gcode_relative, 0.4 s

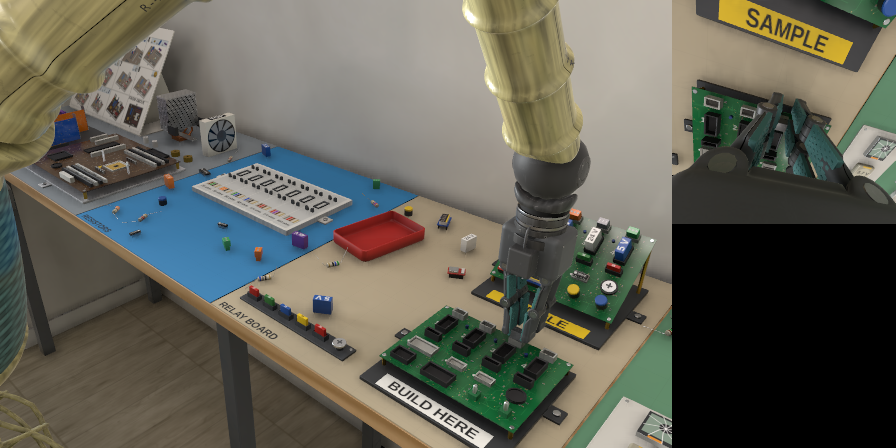R 696 -491 54, 0 0 -100, 12 -99 0, 15. Base. Camera 55 -838 556, 58 67 -46, 76 -65 0

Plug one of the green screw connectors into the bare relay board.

G91 G1 X0.7 Y0.0 Z1.0 A0.0 B0.0 C-0.1 S28.9
